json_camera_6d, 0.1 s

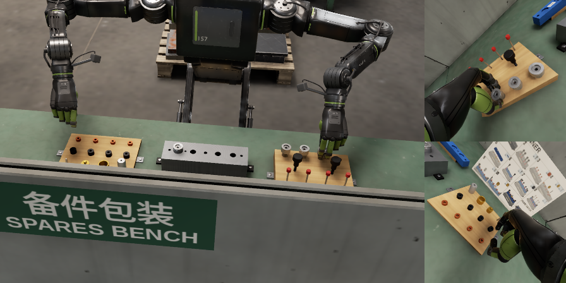R -427 -62 1481, -4 73 68, 19 68 -71, 12, tips 17 28 106, 18 66 108, 6 43 74, -10 40 66, -22 39 60. L 339 26 1467, -4 74 68, 7 -67 74, 22, tips 15 -27 124, 24 -64 125, 6 -65 125, -10 -40 63, -21 -39 57. Base. Camera 1869, 4 -73 -68
{"right": {"position": [-0.427, -0.062, 1.481], "rotation": [0.981, -0.097, 0.165, 0.187, 0.676, -0.713], "gripper": 0.012, "thumb": [0.017, 0.028, 0.106], "index": [0.018, 0.066, 0.108], "middle": [0.006, 0.043, 0.074], "ring": [-0.010, 0.040, 0.066], "little": [-0.022, 0.039, 0.060]}, "left": {"position": [0.339, 0.026, 1.467], "rotation": [-0.997, -0.077, 0.030, 0.074, -0.673, 0.736], "gripper": 0.022, "thumb": [0.015, -0.027, 0.124], "index": [0.024, -0.064, 0.125], "middle": [0.006, -0.065, 0.125], "ring": [-0.010, -0.040, 0.063], "little": [-0.021, -0.039, 0.057]}, "base": [0.000, 0.000, 0.000]}

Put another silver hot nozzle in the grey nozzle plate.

{"right": {"position": [-0.428, -0.062, 1.481], "rotation": [0.982, -0.097, 0.165, 0.187, 0.676, -0.713], "gripper": 0.012, "thumb": [0.017, 0.028, 0.106], "index": [0.017, 0.066, 0.108], "middle": [0.006, 0.044, 0.074], "ring": [-0.010, 0.040, 0.067], "little": [-0.021, 0.039, 0.059]}, "left": {"position": [0.340, 0.026, 1.467], "rotation": [-0.997, -0.077, 0.030, 0.074, -0.673, 0.736], "gripper": 0.007, "thumb": [0.018, -0.055, 0.114], "index": [0.022, -0.048, 0.120], "middle": [0.006, -0.050, 0.119], "ring": [-0.010, -0.040, 0.061], "little": [-0.021, -0.040, 0.055]}, "base": [0.000, 0.000, 0.000]}
